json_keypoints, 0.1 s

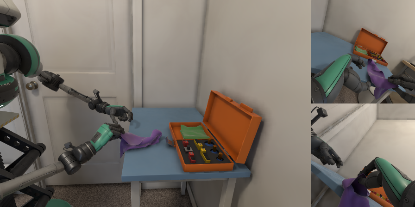R 522 30 822, 74 58 -34, 27 20 94, 0, tips 15 37 126, 24 49 125, 8 49 127, -10 43 56, -22 42 51. L 524 161 821, 31 -88 -37, -95 -26 -17, 50, tips 15 -14 124, 24 -79 125, 6 -79 125, -10 -40 66, -21 -39 60. Base. Camera 581 -644 1175, 12 94 -31, 99 -12 3
{"right": {"points": [433.2, -38.8, 862.6, 519.7, 28.5, 812.7, 525.1, 32.5, 831.6], "thumb": [15.2, 36.7, 125.5], "index": [24.1, 48.7, 125.2], "middle": [7.9, 48.8, 126.7], "ring": [-10.0, 42.8, 55.9], "little": [-21.8, 41.8, 50.5]}, "left": {"points": [487.5, 266.6, 865.1, 491.0, 152.1, 814.9, 557.8, 170.4, 827.0], "thumb": [15.1, -13.9, 124.0], "index": [23.6, -79.1, 125.2], "middle": [6.2, -79.3, 125.1], "ring": [-10.2, -40.0, 66.2], "little": [-21.3, -38.8, 59.8]}, "base": [0.0, 0.0, 0.000]}

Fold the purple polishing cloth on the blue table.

{"right": {"points": [433.3, -38.7, 862.5, 519.8, 28.6, 812.6, 525.2, 32.7, 831.5], "thumb": [16.0, 51.5, 120.8], "index": [22.5, 43.8, 123.5], "middle": [6.0, 41.5, 122.9], "ring": [-10.2, 43.0, 55.9], "little": [-21.4, 41.8, 50.4]}, "left": {"points": [465.6, 267.6, 835.8, 467.7, 147.4, 801.1, 534.9, 166.7, 810.2], "thumb": [15.1, -14.0, 124.0], "index": [23.6, -79.4, 124.9], "ring": [-10.3, -40.1, 65.5], "little": [-21.0, -38.8, 59.7]}, "base": [-0.3, 0.0, 0.000]}
